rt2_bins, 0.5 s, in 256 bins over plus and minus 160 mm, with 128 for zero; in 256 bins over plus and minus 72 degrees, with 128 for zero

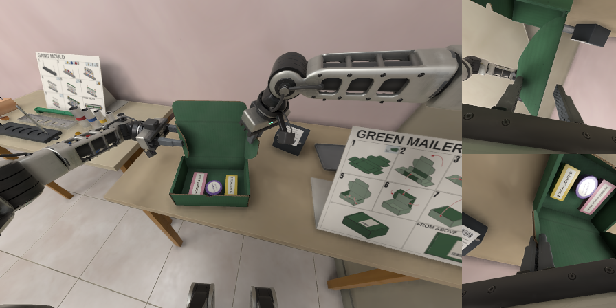R 477 -42 183, 28 20 -94, -57 82 0, 2. L 491 174 170, -13 -99 0, 99 -13 -1, 52. Base. Head 3 46. Camera 121 4 481, 70 4 -72, 5 -100 0

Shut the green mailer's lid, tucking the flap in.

0 128 128 128 128 128 128 254 133 126 128 128 128 128 255 128 128 128 128 128
